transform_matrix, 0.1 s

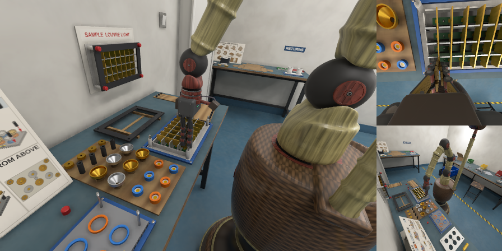R 387 81 48, 0 1 -100, 16 -99 -1, 2. Base. Camera 149 530 412, 41 -76 -50, -86 -50 7
matrix: 0.988 0.156 -0.003 0.387 0.156 -0.988 0.008 0.081 -0.002 -0.008 -1.000 0.048; gripper: 0.002
base: 0.000 0.000 0.000

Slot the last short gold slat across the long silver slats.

matrix: 0.988 0.156 0.000 0.387 0.156 -0.988 0.009 0.082 0.001 -0.008 -1.000 0.047; gripper: 0.000
